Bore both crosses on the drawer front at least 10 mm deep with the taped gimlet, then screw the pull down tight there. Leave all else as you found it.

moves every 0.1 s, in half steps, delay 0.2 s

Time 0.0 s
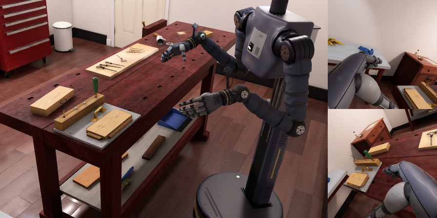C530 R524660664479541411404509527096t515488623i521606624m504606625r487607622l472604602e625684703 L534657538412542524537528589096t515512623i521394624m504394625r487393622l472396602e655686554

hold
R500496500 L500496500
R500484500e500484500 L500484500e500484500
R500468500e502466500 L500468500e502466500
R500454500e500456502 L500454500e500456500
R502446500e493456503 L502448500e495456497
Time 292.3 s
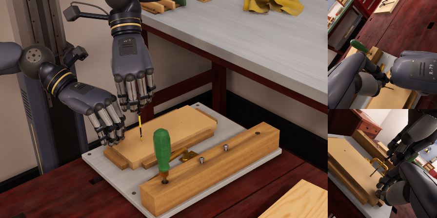C530 R465646471533592479577461450001t515540624i521556625m504556625r488557621l472558610e352595496 L473627470499600501478499597000t511454621i520454624m504447625r487452622l472451610e522582557

L505498497500478498500t504506500i501489501m500490500r499484501l498487501
L504494501500506498500t504524503i501477502m500482500r500479501l499475500
L503488503500516498500t503528503i500476501r501478500l501480500
L499480504500526500500i499480500m500486500r501488499
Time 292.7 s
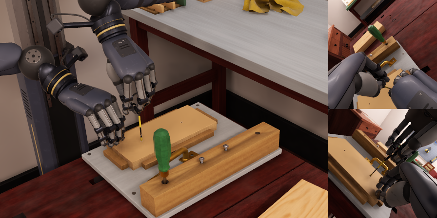C530 R465646471533592479577461450001t516539623i521556625m504556625r488557621l472558610e352595496 L474627468500600500442500581000t512455621i522450624m504443625r486443623l470443611e510588552

L495468503500538500500i499490500r501493499l502493499
Rt499483504 L497460505502546500500r500497499
L497456507502550500500t500495500i500502500m500503500r500503500l501499499
Rt499483504 L500468510500572502500i500505500m500505500r500505500l500503499e565458516
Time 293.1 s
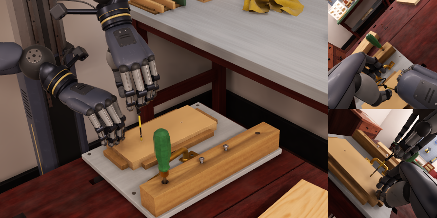C530 R466646471533592479577461450002t515539623i521556625m504556625r488557621l472558610e352595496 L474621469500600500461500592040t515481624i521426625m504425625r487426622l472424610e515585553

L501488514500598502500i500505500l500504500e577444524
Rt499483503 L505498515500604502500t501493499i500504499l500504500e572436519
L507500513500598502500t500500501i500501500m500501500l500502500e555438506
L508502510500592502500t501493499i500505499m500502499e538446494
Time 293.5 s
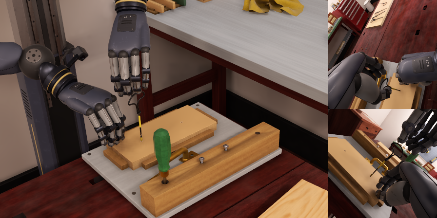C530 R466646471533592479577461450001t515539624i521556625m504555625r488557621l472558610e352595496 L474616472501600500520500598031t515476624i521430625m504430625r487430622l472426609e529576557

L508502508500590502500t500499500i500501500m500501500e522452481
L510500506500588502500t500502500i500499500e507460470
L513500503500590502500
L515502503502594502500
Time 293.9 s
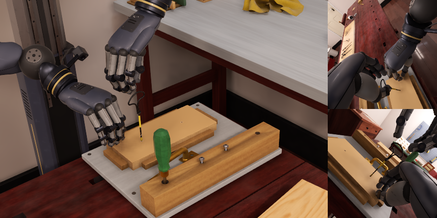C530 R465646471533592479577461450001t515540624i521556625m504556625r488557621l472558610e352595496 L475616475501600500578500563024t516471624i521433625m504431625r488430622l472428609e537564555

L515502501500600500500
L514502499500608500500e451474421
L517500494500616500500e436464408
L516500490500618500500e421462403
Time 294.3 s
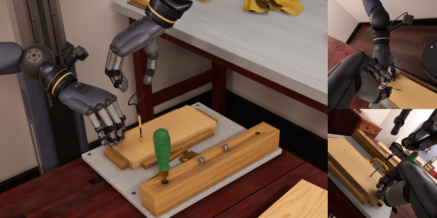C530 R466646471533592479577461450001t515539624i521556625m504555625r488557621l472558610e352594496 L479616476500600500600500496029t515475624i521431625m504431625r488430622l472428609e533560545

L512500489502608500500
L508500492502566498500
hold
hold
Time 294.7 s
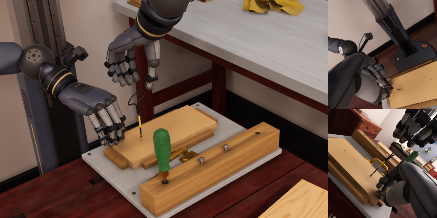C530 R465646471533592479577461450001t516539624i521556625m504555625r488557621l472558610e352595496 L481616474499600500567501426029t515475624i521431625m504431625r488430622l472428609e518553527

hold
hold
L499504496502502500500
L497516488504506501500
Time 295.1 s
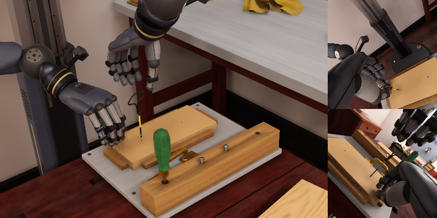C530 R466646471533592479577461450001t515539624i521556625m504556625r488557621l472558610e352594496 L482616474500600500565500424029t515475624i521431625m504431625r488430622l472428609e515552525

L496528484506510501500t500497500i500503500m500504500r500504500l500504500
L497536488504508499500t500491500i500509500m500505500r500505500l500505500
L499538496t500496500i500504500m500505500r500505500l500505500
L500528500t500496500i500504500m500505500r500505500l500505500
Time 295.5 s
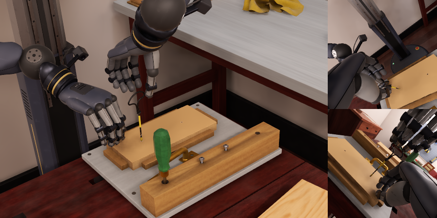C530 R466646471533592479577461450001t515539624i521556625m504556625r488557621l472558610e352595496 L481620472500600503561503421026t515474624i521433625m504433625r488432622l472430609e510553522

L502516500500500500500t500497500i500504500m500505500r500505500l500505500
L502508500500498500500m500505500r500505500l500505500
L500504498500496500500t500496500i500505500m500505500r500505500l500505500
Rt499482504 L500500498500496500500t500496500i500505500m500505500r500505500l500505500
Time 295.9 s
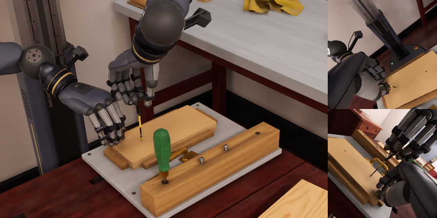C530 R466646471533592479577461450001t515539624i521556625m504556625r488557621l472558610e352595496 L481625472500600503560503420013t515468624i521439625m504439625r488439622l472437609e505555521

L500500498500496500500t500496500i500505500m500505500r500505500l500505500
L500502500500496500500t500496500i500505500m500505500r500505500l500505500
L500506500500488500500t500496500i500505500m500500499r500501500l500505500
L498508502500450498500t500496500m500499499
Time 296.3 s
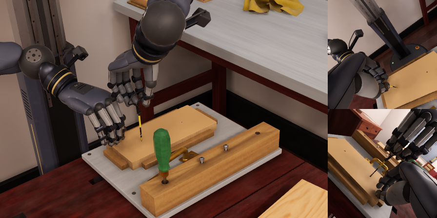C530 R465646471533592479577461450001t515540625i521556625m504556625r488557621l472558610e352594496 L481625472500600503563503422003t515463624i521445625m504445626r487444622l472443609e506555521

L495506505499410496500t500496500e590524564
L493502506500390498500t500493497i500504498m500503499r500503499l501503500
L491500504500386498500t503477489i499513494m500508497r501505498l501504500
Rt498482502 L490498502498390498500t505463479i498520490m501511495r501507497e577518587
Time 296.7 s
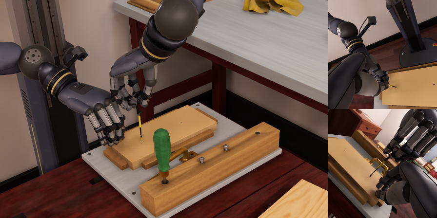C530 R465646471533592479577461450001t516540625i521556625m504555625r488557621l472558610e352595496 L480626473501600503590500457000t515461625i521449626m504444625r487443623l472447609e516559528

L487498499498394498500t507462476i497522488m501512494r501507497e565506578
L489498496498404500500t507465478r500504498
L490496494498414500500t507469480i497521489m500511495r500501500e529508549
L492496494498420498500t506476487i498517492m500508497e515514538
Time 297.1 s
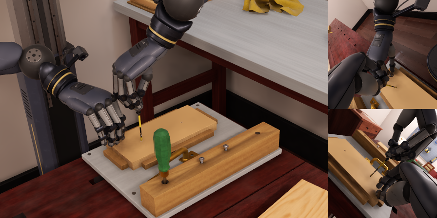C530 R466646471533592479577461450001t515539624i521556625m504556625r488557621l472558610e352595495 L478626474501600503594498535000t513452621i522450625m504447624r488450620l473451609e532563546

L492496494498422498500t506479489i498515493
L494498491500422500500t505484493i499512495m502506497
L496498491500418500500
L497498488500408498500t506479489i499515493m501507496
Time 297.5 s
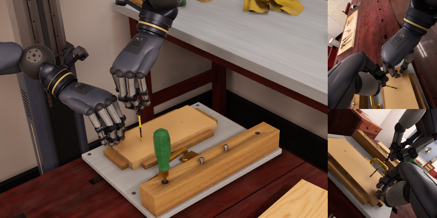C530 R466646471533592479577461450001t515539624i521556625m504555625r488557621l472558610e352594496 L476626473500600502558499581000t511453622i519449625m503447625r488449621l473451609e536565555

L497500488499398496500t506474485i496516492m500509496r500503499
L499500486499390496500t506472483i495515492m501511495
L503498487500392498500t505477486i495512493m501509495
L504498491500430498500t503492496i500505498m501504498r501500500
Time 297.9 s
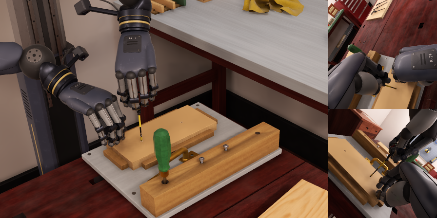C530 R466646471533592479577461450001t515539624i521556625m504556625r488557621l472558610e352594496 L475626471499600501493499600000t513449620i522456623m503446625r488450620l473451609e528577557

L503498497500478498500t501502501i503500500m499500500r500498500l500499500
L502494502500506498500t501504501i502498500m500498500r500497500l500498500
L500488502500514498500t500505501i502497500m500497500r500496500l500496500
L500478502502526500500t501512502i502489501m500493499r500490501l499488500e529478500
